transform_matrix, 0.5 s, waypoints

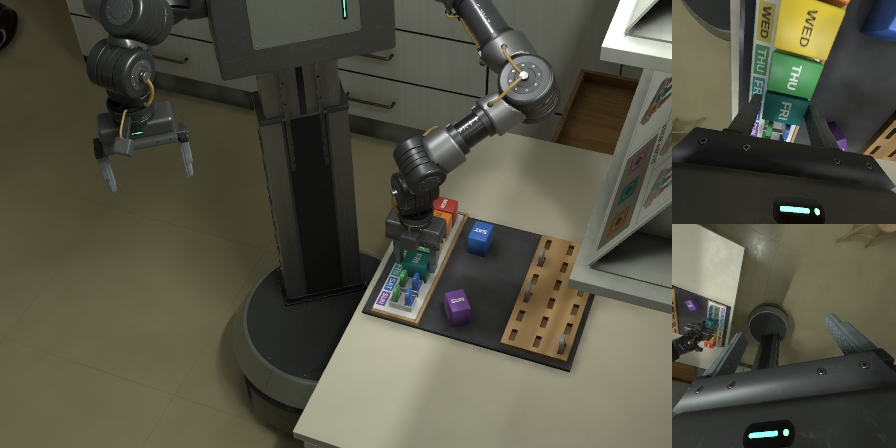R 543 -327 521, 0 0 -100, 0 -100 0, 110. L 436 129 63, 0 0 -100, 58 81 0, 61. Base. Camera 1781 -225 1606, -69 10 -71, 22 97 -7
right matrix: 1.000 0.000 -0.001 0.543 0.000 -1.000 0.000 -0.327 -0.001 0.000 -1.000 0.521; gripper: 0.110
left matrix: -0.812 0.584 -0.003 0.436 0.584 0.812 0.000 0.129 0.002 -0.002 -1.000 0.063; gripper: 0.061
base: 0.000 0.000 0.000

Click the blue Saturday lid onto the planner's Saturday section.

right matrix: 1.000 0.000 0.000 0.542 0.000 -1.000 0.000 -0.327 0.000 0.000 -1.000 0.521
left matrix: -0.853 0.521 -0.002 0.433 0.521 0.853 0.000 0.136 0.002 -0.001 -1.000 0.099
